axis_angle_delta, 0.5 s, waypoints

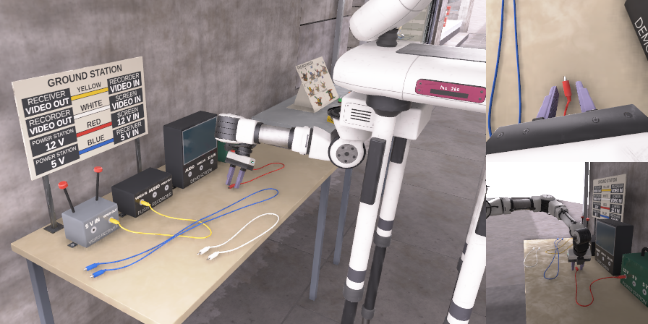R 711 -116 15, 5 48 -88, 100 -10 0, 34. Base. Camera -101 1159 785, 47 -78 -41, -85 -52 2

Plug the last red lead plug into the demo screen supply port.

position: -0.1 0.1 -0.3; rotation: -0.25 0.94 -0.23 0.2; gripper: 0.0
base: 0.0 0.0 0.0
